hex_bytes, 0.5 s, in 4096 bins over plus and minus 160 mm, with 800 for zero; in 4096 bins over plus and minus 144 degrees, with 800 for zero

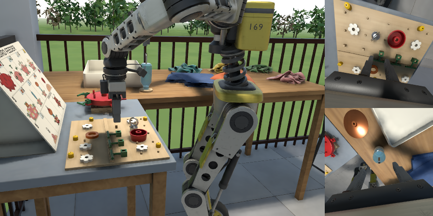R -75 116 1331, 0 100 0, 10 0 99, 76. L -133 290 759, 0 100 0, 26 1 -97, 32. Base. Camera 1163, 1 32 95, 100 -3 0

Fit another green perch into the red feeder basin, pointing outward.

8008008008008008004F28138419058008017F9B58800800800
